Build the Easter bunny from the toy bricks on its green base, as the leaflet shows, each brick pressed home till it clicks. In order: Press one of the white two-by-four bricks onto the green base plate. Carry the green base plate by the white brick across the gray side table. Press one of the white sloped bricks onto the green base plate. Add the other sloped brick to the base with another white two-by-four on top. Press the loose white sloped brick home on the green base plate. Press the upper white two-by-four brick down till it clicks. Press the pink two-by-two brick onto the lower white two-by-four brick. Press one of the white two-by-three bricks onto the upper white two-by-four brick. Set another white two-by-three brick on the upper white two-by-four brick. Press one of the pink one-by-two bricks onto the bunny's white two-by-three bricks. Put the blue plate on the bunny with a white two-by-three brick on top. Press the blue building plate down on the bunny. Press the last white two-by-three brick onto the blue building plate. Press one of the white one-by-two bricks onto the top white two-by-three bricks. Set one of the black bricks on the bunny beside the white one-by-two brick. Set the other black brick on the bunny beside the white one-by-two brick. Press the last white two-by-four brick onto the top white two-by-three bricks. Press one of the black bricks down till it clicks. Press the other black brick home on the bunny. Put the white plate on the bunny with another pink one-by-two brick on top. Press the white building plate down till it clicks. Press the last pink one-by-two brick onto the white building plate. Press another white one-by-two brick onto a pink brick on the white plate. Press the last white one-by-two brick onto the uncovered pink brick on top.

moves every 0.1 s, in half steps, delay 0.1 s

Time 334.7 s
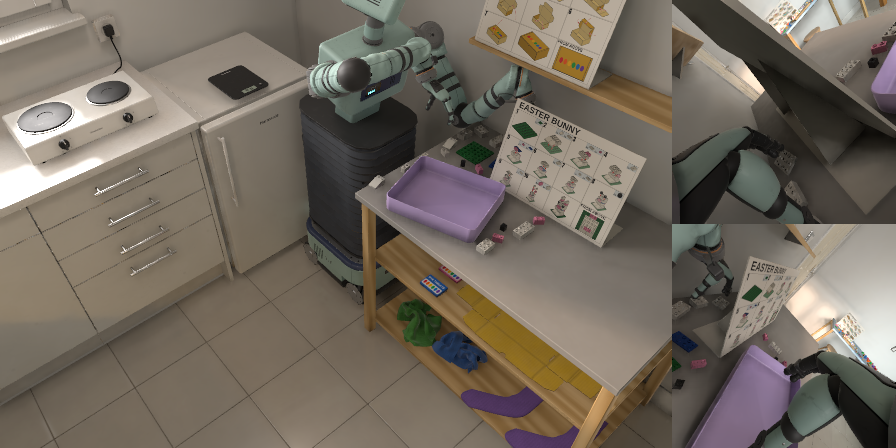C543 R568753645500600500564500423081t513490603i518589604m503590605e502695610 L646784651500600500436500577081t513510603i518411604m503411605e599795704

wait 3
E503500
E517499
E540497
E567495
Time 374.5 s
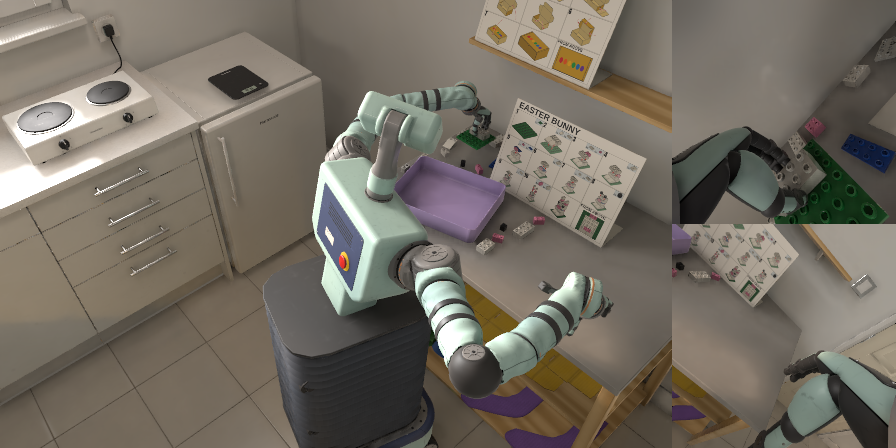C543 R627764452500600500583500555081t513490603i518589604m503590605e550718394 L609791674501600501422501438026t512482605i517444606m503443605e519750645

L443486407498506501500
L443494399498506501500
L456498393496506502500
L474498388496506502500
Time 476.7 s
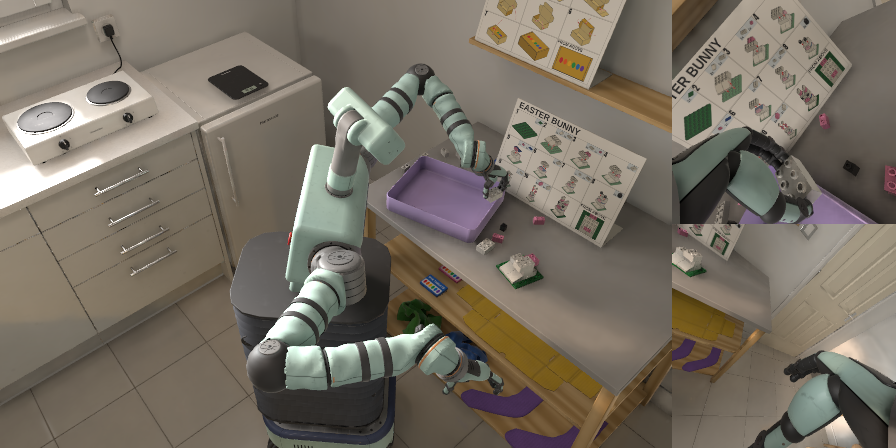C543 R558764412500600500600500507081t513490603i518589604m503590605e462718399 L606786588500600500414500448043t513491604i518436605m503435605e551718638

hold
hold
hold
L502500487500502500500
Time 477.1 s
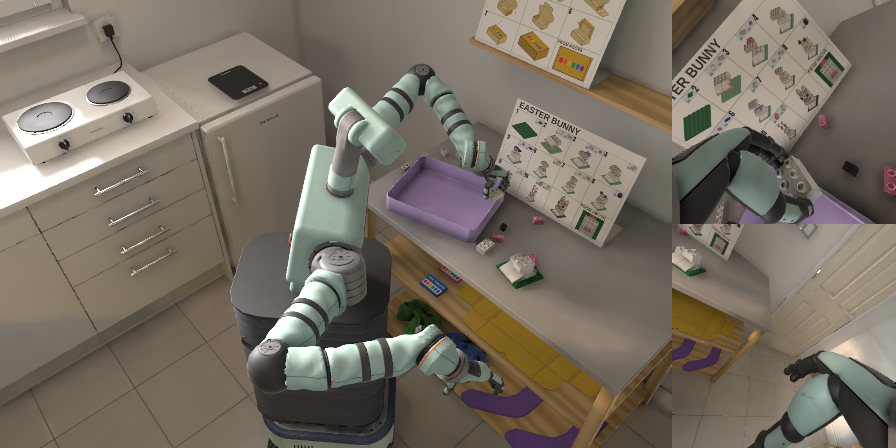C543 R557764412500600500600500507081t513490603i518589604m503590605e461718399 L606786588500600500414500448043t513491604i518436605m503436605e551718638

L506500467
L511502439500506500500
L515506413500508500500t500488499
L518508398498510499500
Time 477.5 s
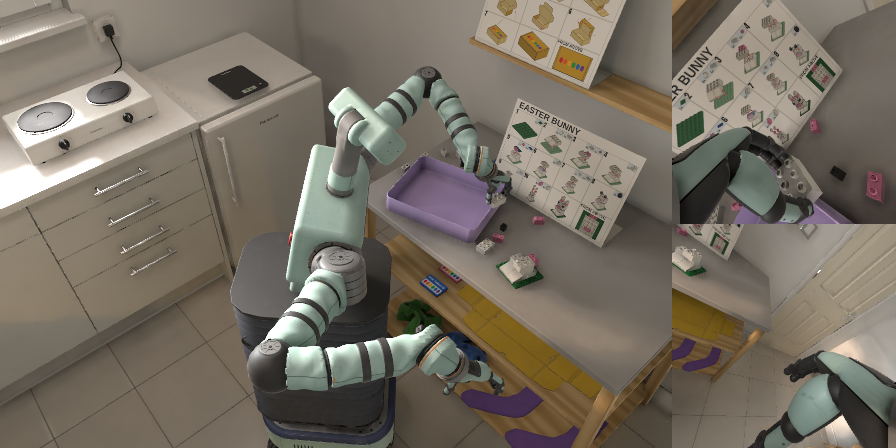C543 R557764412500600500600500507081t513490603i518589604m503590605e462718399 L607787580500600501413500451043t513491604i518436605m503436605e556718632

L518508391498512499500
L520506389500512500500
L518508391500510500500
L517512407500508497500
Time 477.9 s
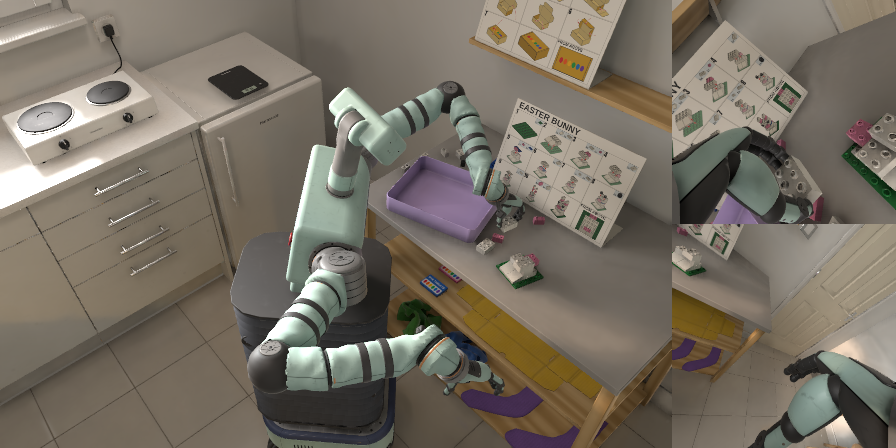C543 R558764412500600500600500507081t513490603i518589604m503590605e461718399 L611790556499600501409500458043t513491604i518436605m503436605e570720614

L513516426500508497500
L507514456498506499500
L501512481
hold
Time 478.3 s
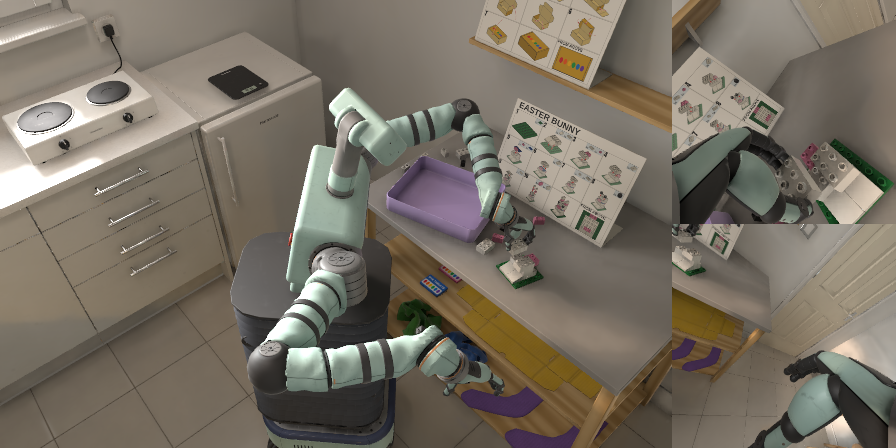C543 R558764411500600500600500507081t513490603i518589604m503590605e461718399 L614793539500600502407501463043t513491604i518436605m503436605e576724599

hold
hold
hold
hold
hold
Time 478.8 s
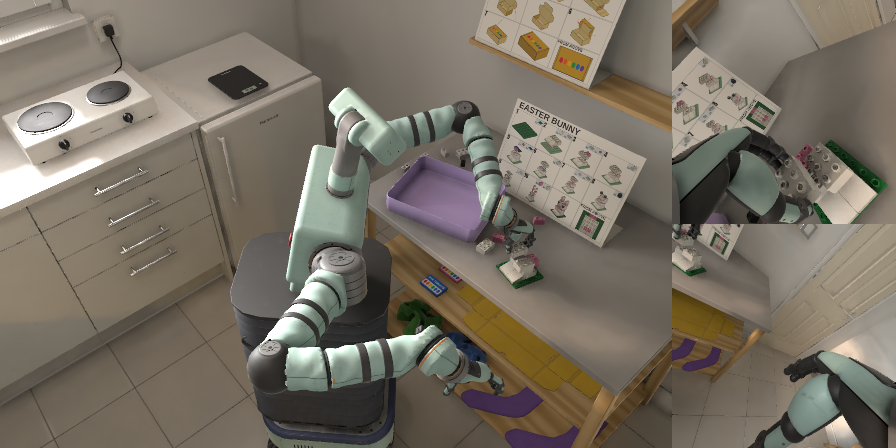C543 R557764412500600500600500507081t513490603i518589604m503590605e461718399 L614794538500600501407501463043t513491604i518436605m503436605e577725598

L499498504
Lt499488499
hold
hold
L499504502
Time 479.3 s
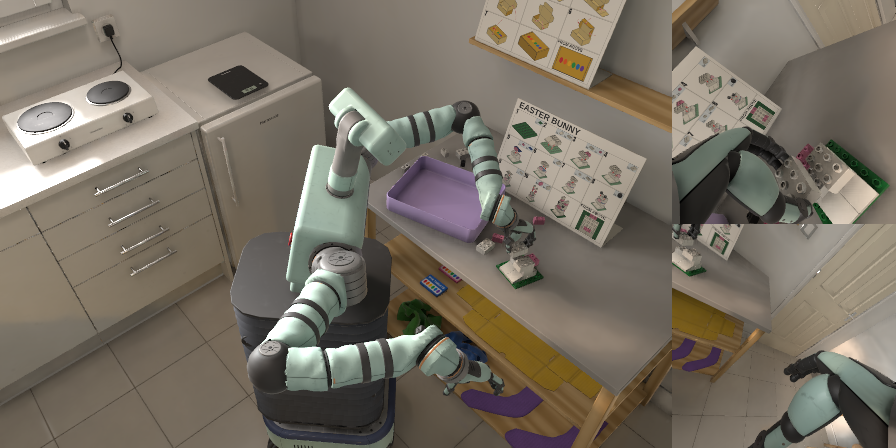C543 R557764412500600500600500507081t513490603i518589604m503590605e461718399 L614794539500600501407501463043t512491604i518436605m503436605e577725598

L500512500
L500520500498500499500
L500522500
L500516500
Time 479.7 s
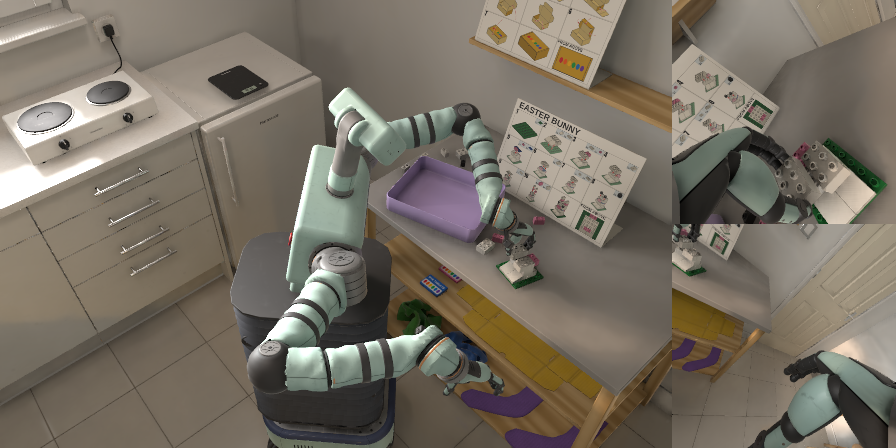C543 R557764412500600500600500507081t513490603i518589604m503590605e461718399 L614797538501600501407501463043t512491604i518436605m503435605e577727598

L500508500
L497504500
hold
Lt502488499
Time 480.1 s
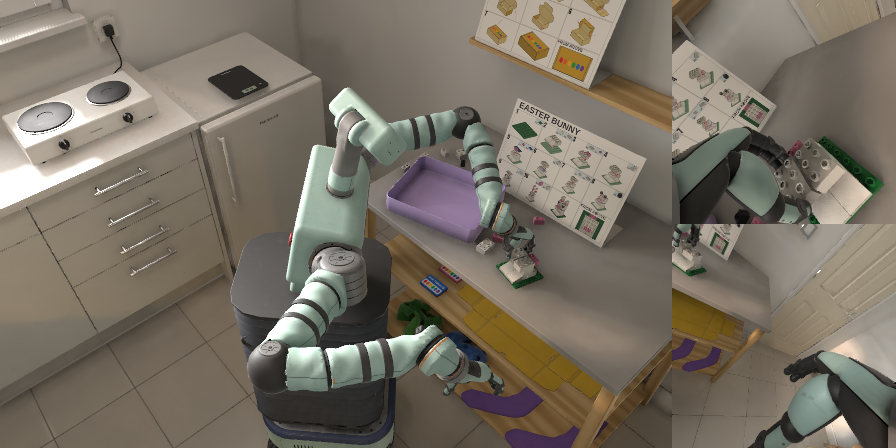C543 R557764412500600500600500507081t513490603i518589604m503590605e461718399 L615800538501600500407501463043t511491604i518436605m503435605e577729597

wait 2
L499496502
hold
L497496500500498500500
L497496500500496500500
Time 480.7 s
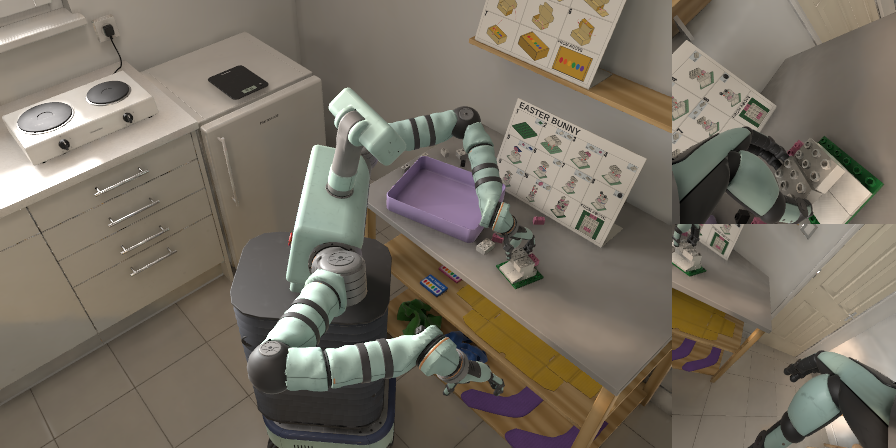C543 R557764412500600500600500507081t513490603i518589604m503590605e461718399 L615800538501600500407501463043t512491604i518436605m503435605e577729597

L499498502
L499500502
hold
hold
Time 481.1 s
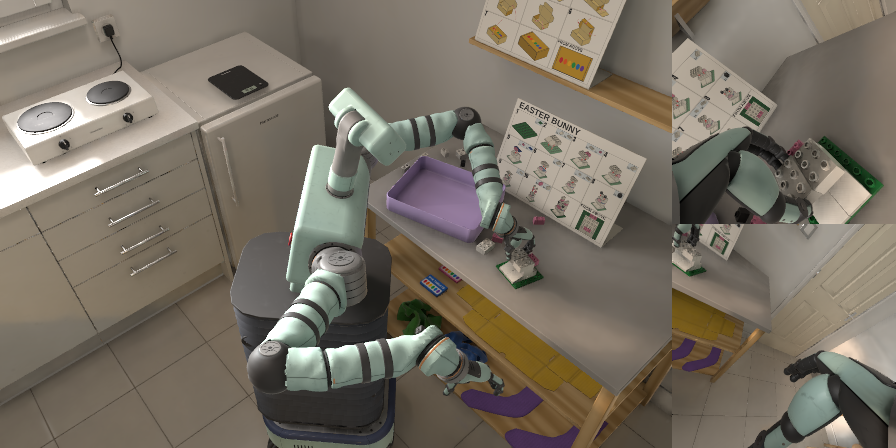C543 R557764412500600500600500507081t513490603i518589604m503590605e461718399 L615800538501600500408501461043t512491604i518436605m503435605e577729597

L499504502t501484498i500510498m500505499
L499510502t502473495i499517496m501509498
L499514502t503465491i499522494m501512497
L499518502
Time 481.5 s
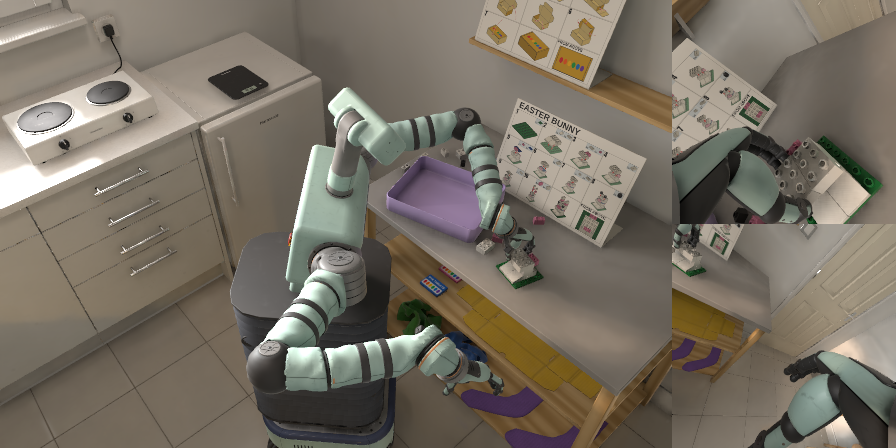C543 R557764412500600500600500507081t513490603i518589604m503590605e461718399 L615801538501600500408501461042t512491604i517436605m504436605e578729596

Lt504464490i500523494m500512497
hold
L499504502
L498496503
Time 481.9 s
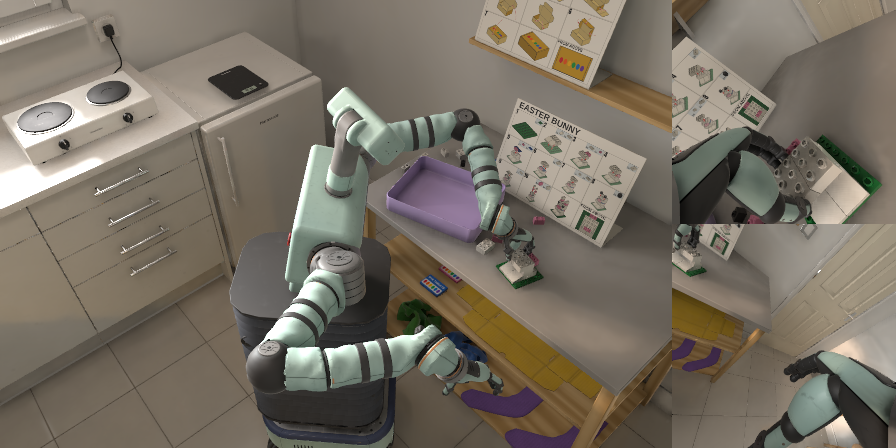C543 R557764412500600500600500507081t513490603i518589604m503590605e462718399 L615802538501600500408501461042t512490604i518436605m503436605e578730596

hold
L499498502
hold
hold
